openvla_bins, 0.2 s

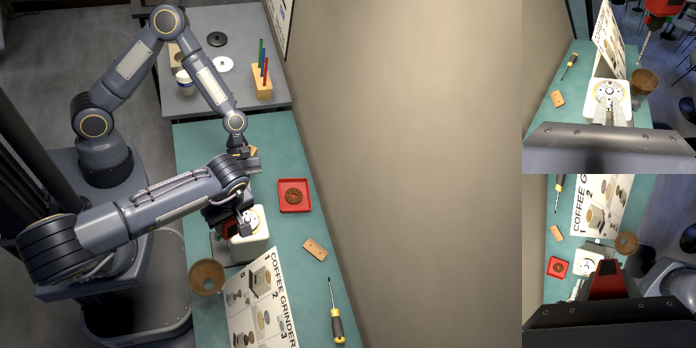R -79 118 968, -6 51 86, -85 43 -31, 42. L -45 74 1164, 12 98 14, -98 14 -14, 8. Base. Camera 1281, 5 -52 -85

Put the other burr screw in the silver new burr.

128 128 128 128 128 128 74 128 132 127 128 128 128 0 128 128 128
